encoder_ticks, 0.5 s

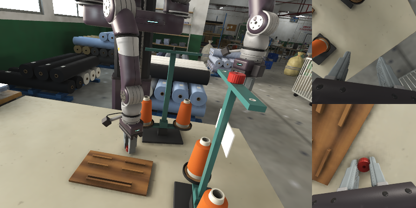R joints -29 94 27 44 0 15 -90, 396 -1 15, 0 0 -100, -88 -48 0, 27. L joints 24 45 30 83 1 22 -1, 435 356 269, 0 -1 -100, -40 92 -1, 60. Torso joints 949. Base. Camera 939 -12 460, -90 16 -42, 12 99 10
1717,3115,2354,2548,2051,2221,1027,27,2323,2562,2388,2990,2059,2301,2032,60,949,0,0,2048

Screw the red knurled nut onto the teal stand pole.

1715,3035,2392,2610,2051,2203,1027,0,2324,2561,2389,2990,2059,2301,2032,60,949,0,0,2048
